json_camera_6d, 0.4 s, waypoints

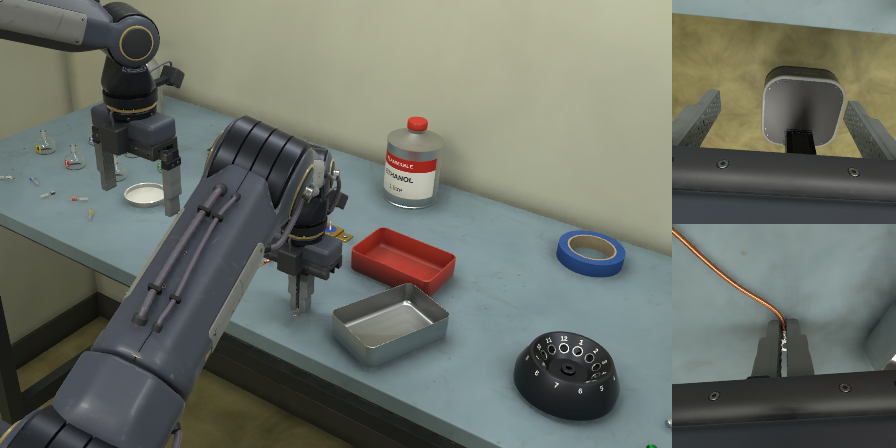R -54 119 1192, -5 86 51, 87 29 -40, 5. L -272 -43 1078, -5 86 51, 84 31 -44, 110. Camera 1576, 5 -86 -51
{"right": {"position": [-0.054, 0.119, 1.192], "rotation": [0.495, -0.423, 0.759, 0.868, 0.289, -0.405], "gripper": 0.005}, "left": {"position": [-0.272, -0.043, 1.078], "rotation": [0.539, -0.407, 0.737, 0.841, 0.310, -0.443], "gripper": 0.110}}

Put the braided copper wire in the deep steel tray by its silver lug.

{"right": {"position": [-0.040, 0.004, 1.119], "rotation": [0.542, -0.471, 0.696, 0.840, 0.330, -0.431], "gripper": 0.000}, "left": {"position": [-0.272, -0.043, 1.078], "rotation": [0.539, -0.408, 0.737, 0.841, 0.311, -0.443], "gripper": 0.110}}
